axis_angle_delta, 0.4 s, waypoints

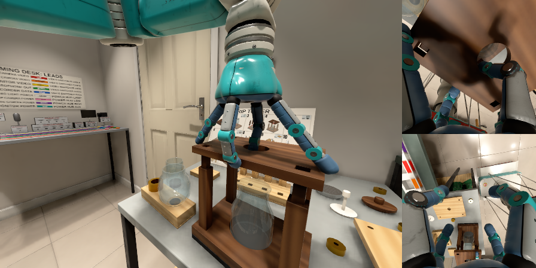R 312 -320 328, 1 1 -100, -57 82 0, 78, tips 0 -46 123, 45 0 123, 0 46 123, -46 0 123. L 346 110 194, 2 -2 -100, 99 -14 2, 40, tips 0 26 122, 92 0 112, 0 -27 122, -89 0 115. Base. Head 35 10. Camera 154 53 258, 81 57 -18, 57 -82 0

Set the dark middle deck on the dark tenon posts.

right position: 0.0 0.0 0.0; gripper: 7.8; thumb: 0.0 -0.1 0.0; index: 0.0 0.0 0.0; middle: 0.0 0.0 0.0; ring: 0.0 0.0 0.0
left position: 0.0 0.0 -2.0; rotation: -0.24 -0.94 0.26 0.2; gripper: 2.5; thumb: 0.0 -3.1 -1.9; index: -0.6 0.0 0.4; middle: 0.0 4.3 -3.1; ring: 0.3 0.0 0.3
base: 0.0 0.0 0.0
